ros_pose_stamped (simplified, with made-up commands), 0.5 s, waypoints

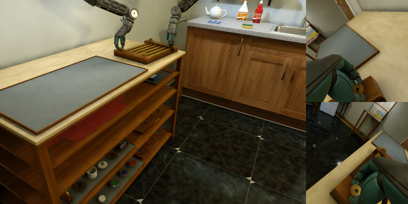R 88 -240 881, 1 -1 -100, -56 83 -1, 21, tips 15 29 124, 24 64 125, 7 66 125, -10 43 56. L 166 141 882, 0 0 -100, 35 -94 0, 21, tips 15 -28 124, 24 -63 125, 6 -66 125, -10 -44 56. Base. Camera -1090 826 1295, 68 -53 -50, -59 -80 5
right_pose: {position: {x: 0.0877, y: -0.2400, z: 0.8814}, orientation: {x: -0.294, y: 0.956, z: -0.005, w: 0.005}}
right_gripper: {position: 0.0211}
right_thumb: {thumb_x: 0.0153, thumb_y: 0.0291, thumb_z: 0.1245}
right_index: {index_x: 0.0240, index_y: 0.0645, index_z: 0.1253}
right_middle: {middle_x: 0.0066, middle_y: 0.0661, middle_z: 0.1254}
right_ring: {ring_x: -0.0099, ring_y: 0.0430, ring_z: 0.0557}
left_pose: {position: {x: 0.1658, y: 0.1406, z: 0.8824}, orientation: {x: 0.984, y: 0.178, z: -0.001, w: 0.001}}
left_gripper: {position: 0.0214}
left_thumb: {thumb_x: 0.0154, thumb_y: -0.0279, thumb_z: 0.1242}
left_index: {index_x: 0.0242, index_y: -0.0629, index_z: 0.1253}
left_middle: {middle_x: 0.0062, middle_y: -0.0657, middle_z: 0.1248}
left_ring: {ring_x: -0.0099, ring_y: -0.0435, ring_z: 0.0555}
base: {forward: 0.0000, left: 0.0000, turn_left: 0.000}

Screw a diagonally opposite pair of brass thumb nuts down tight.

right_pose: {position: {x: 0.0870, y: -0.2399, z: 0.8815}, orientation: {x: -0.452, y: 0.892, z: -0.004, w: 0.005}}
right_gripper: {position: 0.0382}
right_thumb: {thumb_x: 0.0148, thumb_y: 0.0187, thumb_z: 0.1246}
right_index: {index_x: 0.0241, index_y: 0.0744, index_z: 0.1255}
right_middle: {middle_x: 0.0066, middle_y: 0.0762, middle_z: 0.1255}
right_ring: {ring_x: -0.0099, ring_y: 0.0420, ring_z: 0.0587}
left_pose: {position: {x: 0.1649, y: 0.1404, z: 0.8832}, orientation: {x: 0.942, y: 0.337, z: -0.001, w: 0.001}}
left_gripper: {position: 0.0374}
left_thumb: {thumb_x: 0.0159, thumb_y: -0.0189, thumb_z: 0.1244}
left_index: {index_x: 0.0244, index_y: -0.0740, index_z: 0.1255}
left_middle: {middle_x: 0.0054, middle_y: -0.0746, middle_z: 0.1250}
left_ring: {ring_x: -0.0099, ring_y: -0.0425, ring_z: 0.0585}
